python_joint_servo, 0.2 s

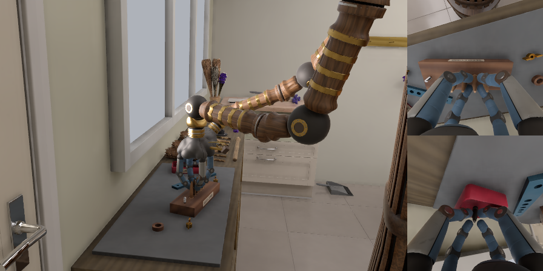R joints 47 40 -81 49 93 -41 -120, 800 -254 64, 43 55 -72, -25 84 49, 22, tips 0 -22 178, 21 0 179, 0 20 178, -21 0 179. L joints -28 13 11 82 -2 -95 -23, 603 53 89, 0 0 -100, -75 66 0, 22, tips 0 20 179, 20 0 178, 0 -22 179, -21 0 178. Torso joints 696. Base. Camera 68 1138 568, 41 -88 -24, -90 -43 3
right.servo_j([0.817, 0.707, -1.407, 0.848, 1.620, -0.708, -2.100])
right.gripper.move(0.022)
right.move_thumb(0.000, -0.022, 0.178)
right.move_index(0.021, 0.000, 0.179)
right.move_middle(0.000, 0.020, 0.178)
right.move_ring(-0.021, 0.000, 0.179)
left.servo_j([-0.494, 0.220, 0.187, 1.439, -0.040, -1.654, -0.410])
left.gripper.move(0.022)
left.move_thumb(0.000, 0.020, 0.179)
left.move_index(0.020, 0.000, 0.178)
left.move_middle(0.000, -0.022, 0.179)
left.move_ring(-0.021, 0.000, 0.178)
torso.move(0.696)
base.move(0.000, 0.000, 0.000)

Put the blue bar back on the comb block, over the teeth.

right.servo_j([0.819, 0.707, -1.409, 0.852, 1.618, -0.708, -2.096])
right.gripper.move(0.025)
right.move_index(0.022, 0.000, 0.179)
right.move_middle(0.000, 0.022, 0.179)
right.move_ring(-0.022, 0.000, 0.179)
left.servo_j([-0.495, 0.219, 0.187, 1.442, -0.040, -1.656, -0.410])
left.gripper.move(0.024)
left.move_thumb(0.000, 0.021, 0.179)
left.move_index(0.021, 0.000, 0.179)
left.move_ring(-0.023, 0.000, 0.178)
